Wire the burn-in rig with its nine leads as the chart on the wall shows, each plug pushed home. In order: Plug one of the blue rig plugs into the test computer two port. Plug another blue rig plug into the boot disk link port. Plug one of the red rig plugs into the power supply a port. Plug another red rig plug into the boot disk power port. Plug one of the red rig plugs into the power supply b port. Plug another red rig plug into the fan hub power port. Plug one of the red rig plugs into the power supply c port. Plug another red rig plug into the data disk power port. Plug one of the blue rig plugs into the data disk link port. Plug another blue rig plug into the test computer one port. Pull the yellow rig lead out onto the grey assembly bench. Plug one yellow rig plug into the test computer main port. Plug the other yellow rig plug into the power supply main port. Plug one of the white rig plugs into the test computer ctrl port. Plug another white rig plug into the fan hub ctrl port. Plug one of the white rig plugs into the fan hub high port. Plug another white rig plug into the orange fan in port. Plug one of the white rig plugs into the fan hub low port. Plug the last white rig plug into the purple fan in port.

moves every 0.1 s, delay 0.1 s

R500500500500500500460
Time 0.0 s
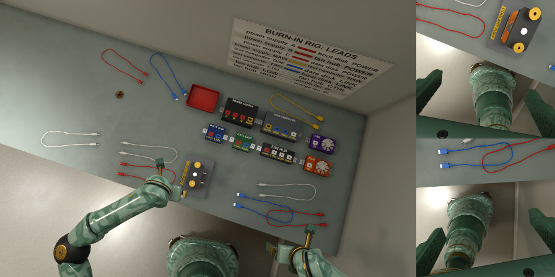C579 R568729204500600500599500486110e624682158 L470736250500600500599500485110e411695210

R495497502499502501460 L500492502502500500500
R488493504496505503460 L499480506506500499500
R479488508493508505466 L498465511510500498500
R471485511491511507500 L498453515514500498500
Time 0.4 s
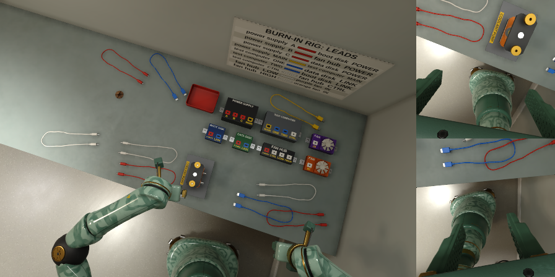C579 R565727205497600497598502481041e623682160 L470731252501600506599500485110e411694210

R466483514490513508500 L498445517516500498500
R465482514490513509500 L499443518516500497500e498480499
R466482515490513509500 L499443518516500497500
R466482514489513509500 L499443518516500498500
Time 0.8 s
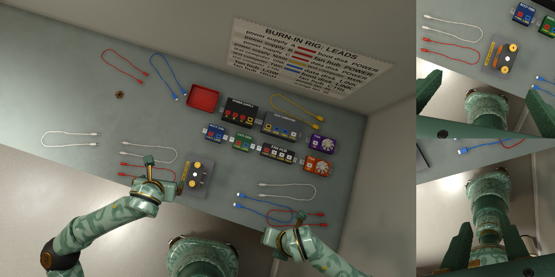C579 R551720211484597484593509463036e614681171 L469708259505596527599499485110e409684209

R465482514489514509500 L498443518517500498500
R465481515490514509500 L498443518517500498500
R465481515490514509500 L498449515515500498500e505488500
R466481515490513509500 L499459512512500498500e506492501
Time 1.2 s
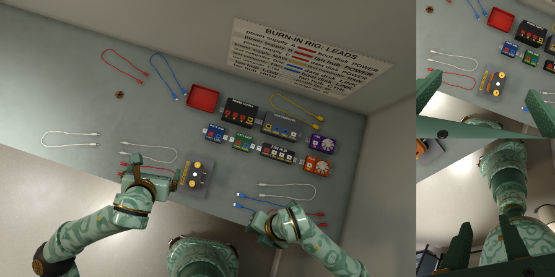C579 R536712217468591473582512444036e604682180 L468685266507587549599500485110e410675209

R466482515490513509500 L500474508508500499500
R465481516490513509500 L500488503
R465481516490514509500e473509515
R465480516490514509500
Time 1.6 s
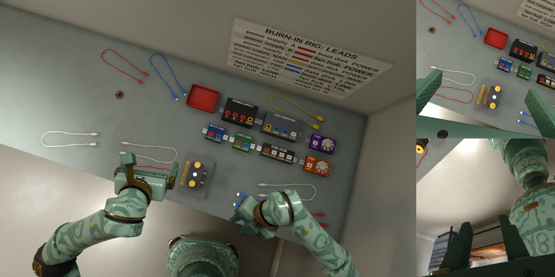C579 R522704224452581467569512428036e594683187 L468676269508582557599500485110e412673209

R465481516490514509500
R466480517490513509500
R466480517490513509500
R465480517490514509500
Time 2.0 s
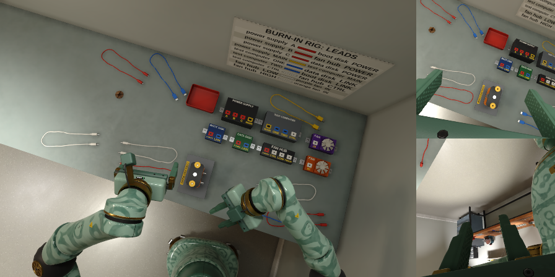C579 R506695231434568467550506414036e580685193 L468676269508582557599500485110e412673209

R469482515491513508500
R476486512493510506500
R485491507496506504500
R494496503
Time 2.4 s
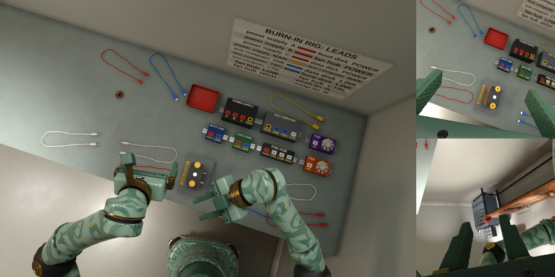C579 R496690236425558469538500407036e573686195 L468676269508582557599500485110e412673209

R499499500500501501500
hold
hold
hold
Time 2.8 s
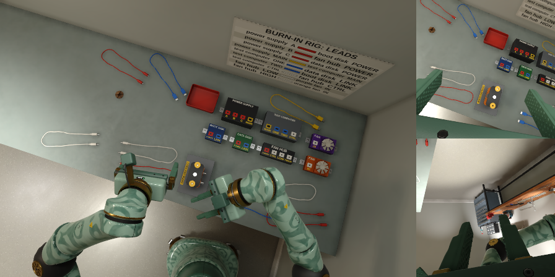C579 R495689237424557470537500407036e572686195 L468676269508582557599500485110e412673209

hold
R500499499 L500499499
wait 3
B500501497
B501503487
B502506474
B504509461
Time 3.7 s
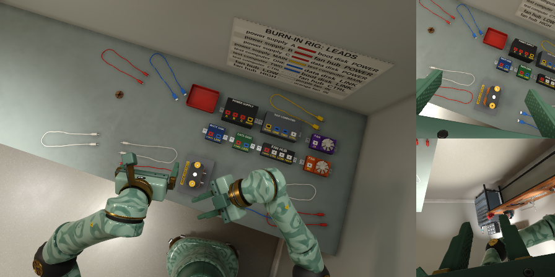C579 R496689237423557471535500406036e572686194 L469676269509582557599500484110e413673210

B505512450
B506514440
B506516432
B507517426
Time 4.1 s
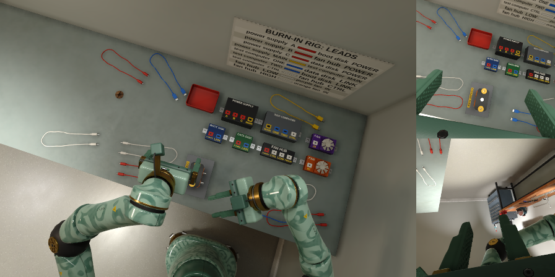C579 R508689238420557482522500403036e578686186 L486676274517582555596500471110e422673223

B508518422
B508519419
B508519420
B508518423
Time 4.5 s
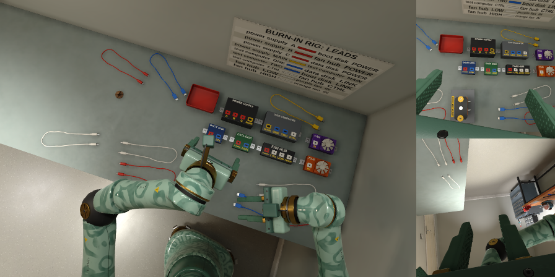C579 R527689237418557500500500400036e584686171 L514676277528582550587500450110e440673242

B507517428
B506515435
B505513444
B504510455
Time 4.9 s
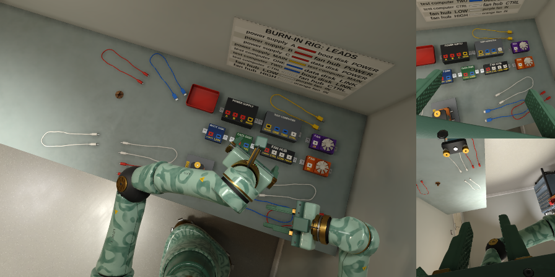C579 R545689232420557517479500402036e586686155 L540676274538582543575500433110e460673255

B503508467
B502505481
hold
hold
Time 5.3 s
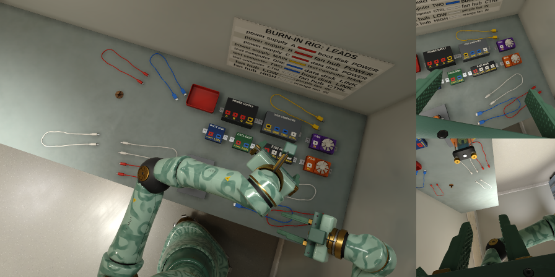C579 R553689228422557525469500405036e586686148 L553676271542582539567500426110e471673260

hold
hold
hold
hold
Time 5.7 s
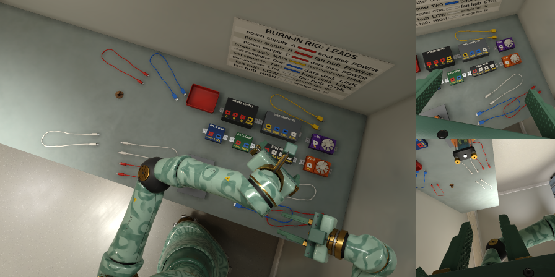C579 R553689228422557525469500405036e586686148 L552676271542582539567500426110e471673260

R499501500 L499501500
R500504499e502503499 L500504499e497500501
R500509499e503507499 L500509499e495502501
R500514500e504512499 L500514500e496506502
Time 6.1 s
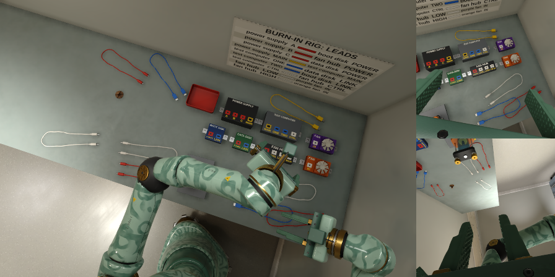C579 R553691228422557525469500405036e586686148 L552677271542582539567500426110e471673260

R500518501e504516499 L500518500e496511502
R500522500e505521499 L500522500e497515503
R500525499e506523498 L500525500e496518504
R500524499e506522498 L500524500e497517504
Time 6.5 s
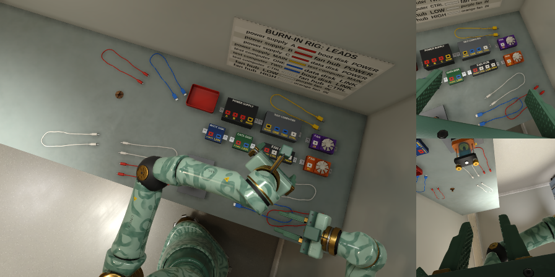C579 R553699229422557525469500405036e588693147 L553686271542582539567500426110e469677261

R500522500e505521499 L500522500e498516503
R500520500e505521500 L499520499e499516503
R500520500e505522500 L499520500e499518503
R500520499e505522500 L500521500e500518503
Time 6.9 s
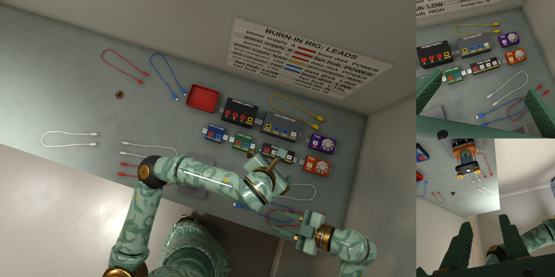C579 R554709229422557525469500405036e590702147 L553695271542582539567500426110e468684262

R500518499e505520500 L500518500e500515503
R500518500e505519500 L500518499e500515503
R499518500e505520501 L499518499e500516503
R499519500499500501500e506521501 L499519500e500517503
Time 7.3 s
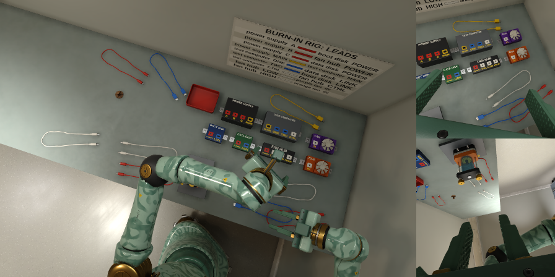C579 R554717229422557525469500405036e593711147 L553704271542582539567500426110e468691264

R500521500e507523501 L500521500e500518504
R500523500e507525501 L500523500499500501500e501520504
R500524500e507526500 L500524500e501520504
R499522499e507525500 L500522500500500500500e500519504
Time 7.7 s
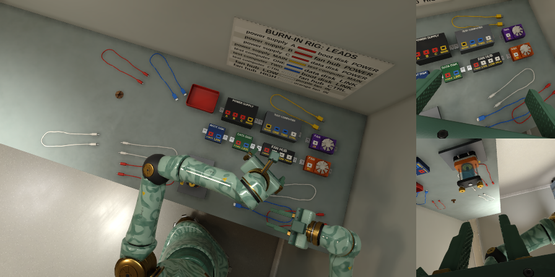C579 R554726229422557525469499405036e595720147 L553713271542583538567500426110e468699265

R499520499e507523500 L499520499e500518504
R499519499e507522501 L499519499e500518504
R500520500e507523501 L500520500e500518504
R500521500e507524501 L500522500e500518505
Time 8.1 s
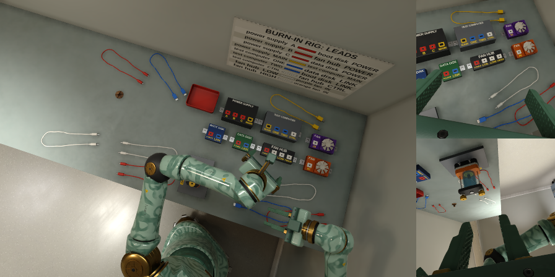C579 R554735229422557525469499405036e598730148 L553722271542582538567500426110e467707267

R500520500e507523501 L500520499e500518504
R499520499e508523501 L499520499e501517504
R499521499e508525501 L499521499e500518505
R499521499e508525502 L499521500e500518505
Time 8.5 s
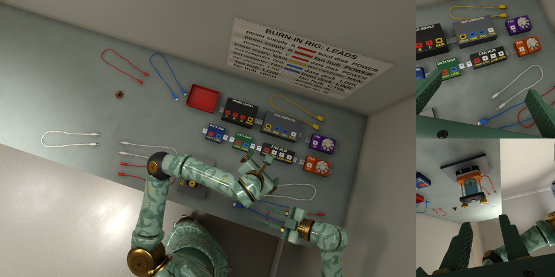C579 R554744229422557525469499405036e601740148 L553731271542582538567500426110e467714269

R500520500e508523502 L500520500e501518505
R500520500e508523502 L499520499e501518505
R499520499e508523502 L499520499e500517505
R499519499e508523502 L499519499e500515504
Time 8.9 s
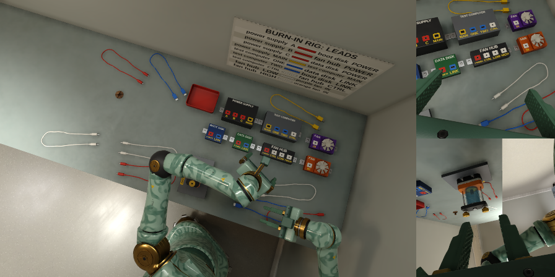C579 R554752229422557525469499405036e604750149 L553739271542582538567500426110e468722271

R499518499e508522502 L499517499e500515504
R499515499e508520503 L499515499e500513504
R498511499501500500500e507516502 L499510499e500510502
R498506498e505509501 L498506499e499505501
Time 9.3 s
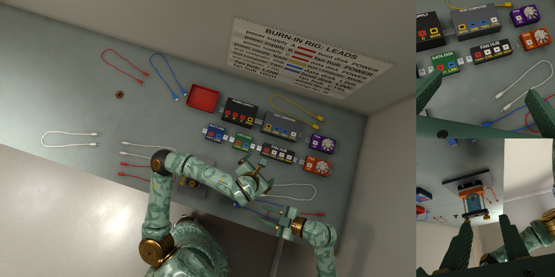C579 R554760229422557525469499405036e608759150 L553747271542582538567500426110e467728273

L498501498e499501500
R499500499500500499500 Le499498499
L500500499501500500500
R500501500
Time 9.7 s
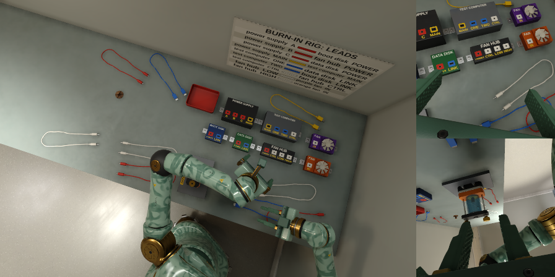C579 R553760228422557525469500405036e609761150 L552747270542582538567500426110e467729273

L500500500
R499502499
R499512501500499500500
R499525503
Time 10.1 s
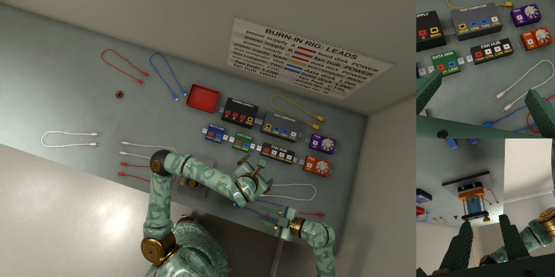C579 R553761228422558525469500405036e609761150 L552747271542582539567501426110e467729273

R499540503501499500500
R499549500
R500554497500500500500
R500552495499501500500
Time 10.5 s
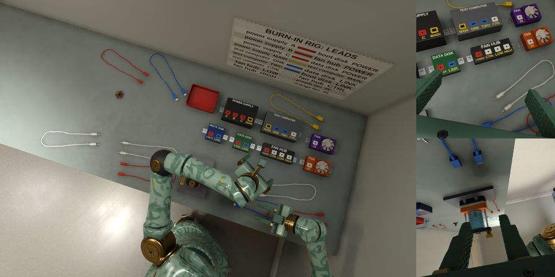C579 R553778229422557525471501404036e609770149 L553747271542582539567501426110e467729273

R500545495
R500533497
R500518499
hold
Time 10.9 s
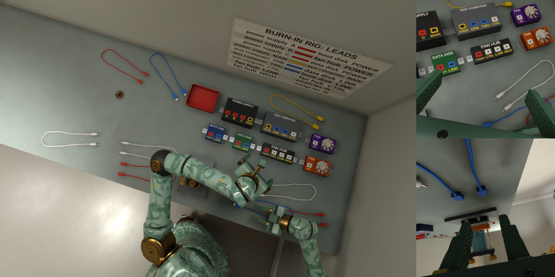C579 R553795228422557525470500405036e609780144 L553747271542582539567501426110e467729273

R500500499
hold
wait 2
R489505503
R477510507
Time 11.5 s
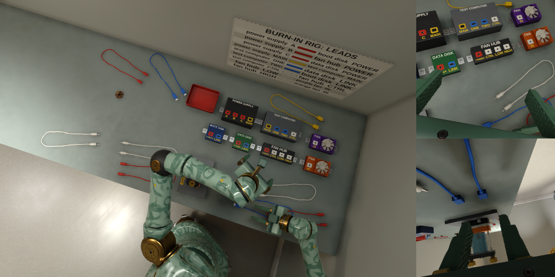C579 R553795228422557525470500405036e609781144 L553747271542582539567501426110e467729273

R469517509500499500500
R469522509500498500500
R477523506
R486520503
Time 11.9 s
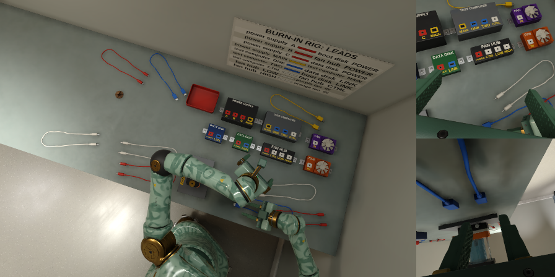C579 R542802231422557524471500404036e605785149 L552747271542582539567501426110e467729273

R493516501
R497511500
R499506500
hold
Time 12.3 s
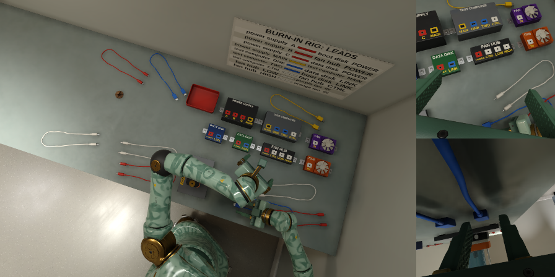C579 R539809233421557524471500404036e603789150 L553747271542582539567501426110e467729273

hold
hold
R500502499
R500505499
R499505500
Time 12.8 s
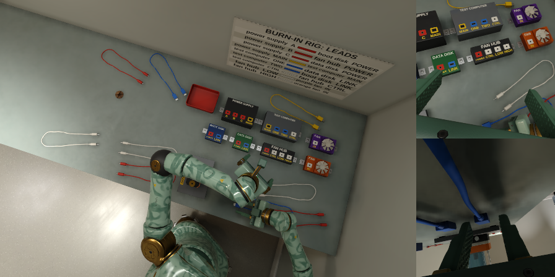C579 R539810233421557524471500404036e602789150 L553747271542582539567501426110e467729273

hold
R499501500
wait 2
R499500502
R498499503500500500464
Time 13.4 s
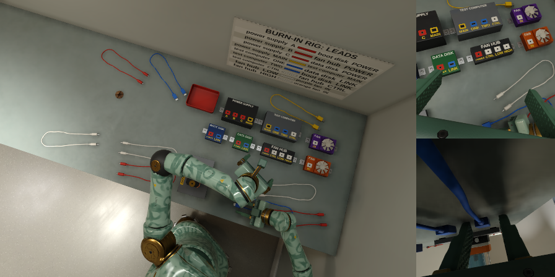C579 R539811232421557524471500404036e602790150 L553747271542582539567501426110e467729273

hold
hold
hold
hold
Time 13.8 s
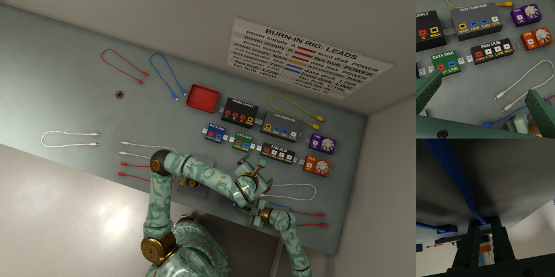C579 R538811233421557524471500404016e602790151 L552747271542582539567501426110e467729273

hold
R502487500 L499500500500500500480
R504473499
R510459498499499499500
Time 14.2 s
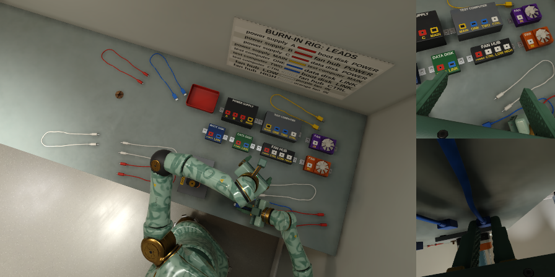C579 R539808233421557524471500404016e602789151 L552747271542582539567501426090e467729273

R517451496498497498500
R524449495497496496500 L500499499
R527450494497495495500
R530452494498496494500
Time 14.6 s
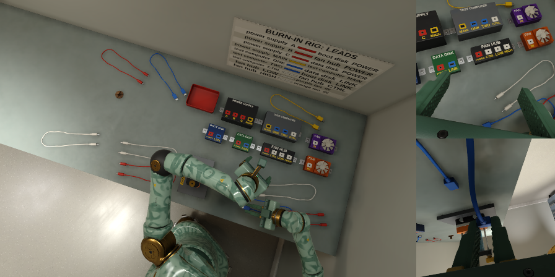C579 R547788232423561519475498403016e606776152 L553747271542582539567501426090e467729273

R532453493498497494500
R533455493499498494500
R534456494500499495500
R532458495501501497500
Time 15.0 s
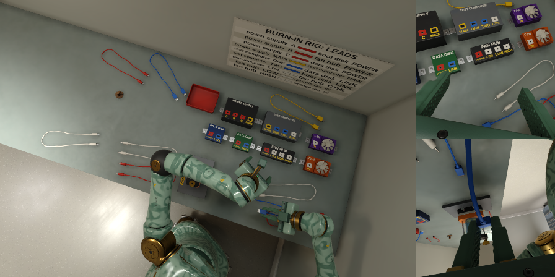C579 R560769229428568515479498402016e608758153 L553747271542582539567501426090e467729273

R529461496501503498500
R526464497502505498500
R523466497503506499500
R521469498504507500500
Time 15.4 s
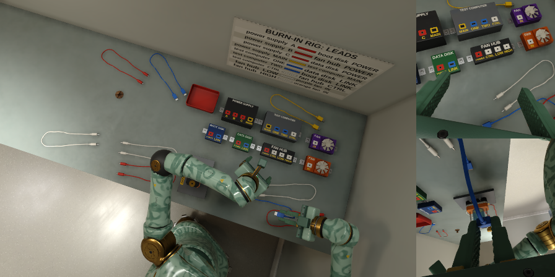C579 R572754228431569520474501403016e608746150 L553747271542582539567501426090e467729273

R520471498504507501500
R518473499503507501500
R516473499504508501500
R515473499504509501500
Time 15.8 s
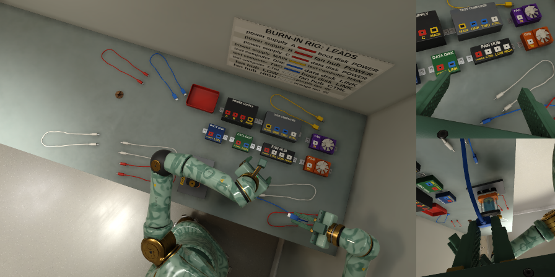C579 R581741227433567532463506407016e608739146 L553747271542582539567501426090e467729273

R516473499505509502500
R515472500505510502500
R514471501505511503500
R513471501505512503500
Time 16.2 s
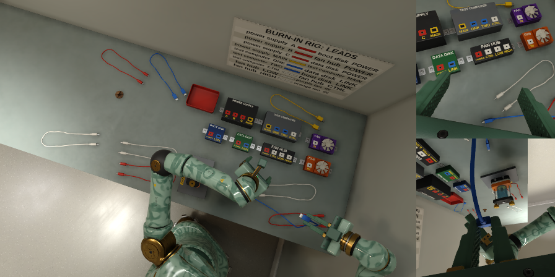C579 R587731227436563543452510413016e609736144 L553747271542582539567501426090e467729273

R513471501506512503500
R512470501506512503500
R511469501506512504500
R510469501505512504500
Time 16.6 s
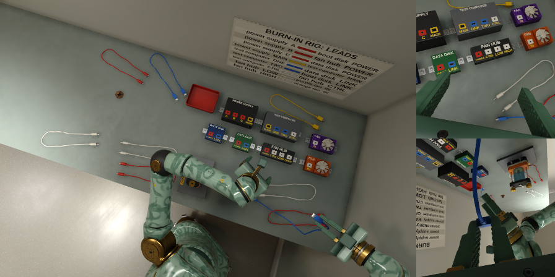C579 R592719228441556558437514424016e609733140 L553747271542582539567501426090e467729273

R508470501505511503500
R506471501504509502500
R504473501503507502500
R502478501503505502500
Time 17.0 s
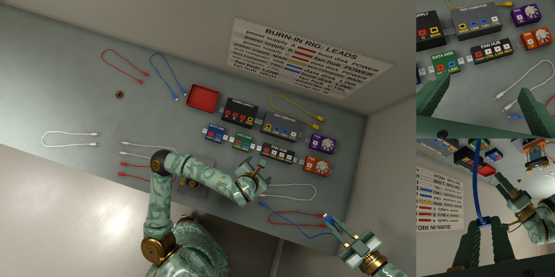C579 R595707228448550570426515434016e608729138 L553747271542582539567501426090e467729273

R501482501502504501500
R501485500501503501500
R500486500501502501500
R499487500501502501500
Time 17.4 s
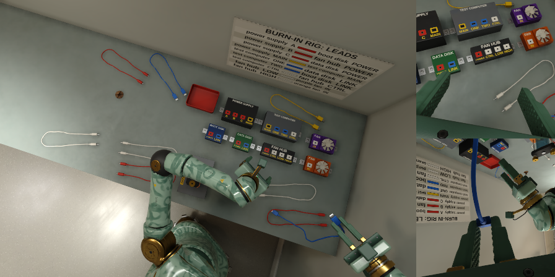C579 R596699229451547573422515439016e606725139 L553747271542582539567501426090e467729273

R499487500
R499486500501501500500
R498486500501501500500
R497487500501501500500
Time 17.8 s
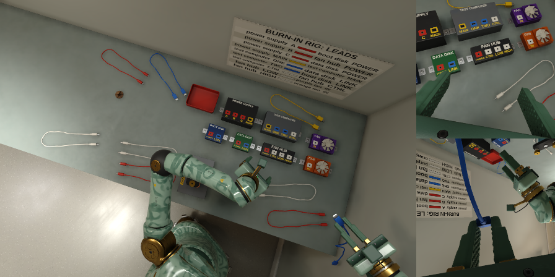C579 R596694229452546575421515440016e603721140 L553747271542582539567501426090e467729273

R497487501
R498487501
R497487500
R497489500500501500500
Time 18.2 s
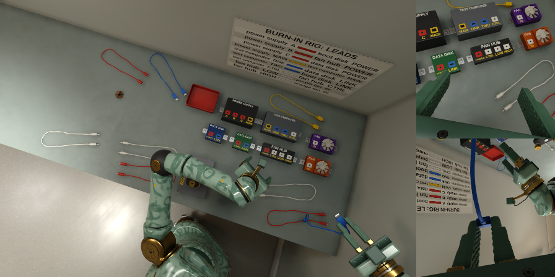C579 R595689230452546575421515441016e600717142 L553747271542582539567501426090e467729273

R497492500
R498495500
hold
hold
